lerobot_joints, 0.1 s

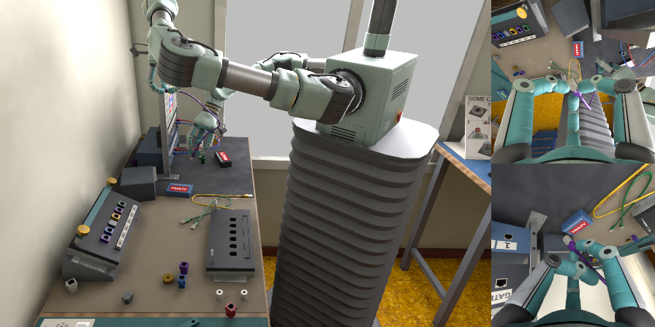R joints 85 -3 -107 65 126 -49 -65, 526 205 130, -3 57 -82, -70 58 43, 20, tips 0 28 102, 11 6 147, -11 7 147. L joints 108 47 -87 84 154 -139 -122, 523 325 375, -2 1 -100, 83 -55 -3, 14, tips 0 16 131, 12 -7 131, -13 -7 132. Torso joints 472. Base. Camera -264 996 697, 51 -72 -48, -80 -60 5
{"right_j1.pos": 85.4, "right_j2.pos": -3.2, "right_j3.pos": -107.0, "right_j4.pos": 64.9, "right_j5.pos": 126.4, "right_j6.pos": -49.2, "right_j7.pos": -65.2, "right_grip.pos": 14, "right_thumb_x.pos": 0.0, "right_thumb_y.pos": 27.9, "right_thumb_z.pos": 101.9, "right_index_x.pos": 11.0, "right_index_y.pos": 6.3, "right_index_z.pos": 147.0, "right_middle_x.pos": -11.2, "right_middle_y.pos": 6.7, "right_middle_z.pos": 146.8, "left_j1.pos": 107.8, "left_j2.pos": 47.0, "left_j3.pos": -87.1, "left_j4.pos": 84.2, "left_j5.pos": 153.7, "left_j6.pos": -138.6, "left_j7.pos": -121.6, "left_grip.pos": 10, "left_thumb_x.pos": 0.0, "left_thumb_y.pos": 16.3, "left_thumb_z.pos": 131.5, "left_index_x.pos": 12.4, "left_index_y.pos": -6.7, "left_index_z.pos": 131.4, "left_middle_x.pos": -13.1, "left_middle_y.pos": -7.0, "left_middle_z.pos": 131.7, "t1.pos": 471.7, "forward.pos": 0.0, "left.pos": 0.0, "turn_left.pos": 0.0}

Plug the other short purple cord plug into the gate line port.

{"right_j1.pos": 85.4, "right_j2.pos": -3.2, "right_j3.pos": -107.0, "right_j4.pos": 64.9, "right_j5.pos": 126.4, "right_j6.pos": -49.2, "right_j7.pos": -65.2, "right_grip.pos": 1, "right_thumb_x.pos": 0.0, "right_thumb_y.pos": 27.8, "right_thumb_z.pos": 101.9, "right_index_x.pos": 3.5, "right_index_y.pos": 2.1, "right_index_z.pos": 144.6, "right_middle_x.pos": -3.4, "right_middle_y.pos": 2.0, "right_middle_z.pos": 144.1, "left_j1.pos": 107.8, "left_j2.pos": 47.0, "left_j3.pos": -87.1, "left_j4.pos": 84.2, "left_j5.pos": 153.7, "left_j6.pos": -138.6, "left_j7.pos": -121.6, "left_grip.pos": 0, "left_thumb_x.pos": 0.0, "left_thumb_y.pos": 10.3, "left_thumb_z.pos": 128.5, "left_index_x.pos": 11.1, "left_index_y.pos": -4.6, "left_index_z.pos": 130.9, "left_middle_x.pos": -9.0, "left_middle_y.pos": -1.1, "left_middle_z.pos": 127.7, "t1.pos": 471.7, "forward.pos": 0.0, "left.pos": -0.1, "turn_left.pos": 0.0}
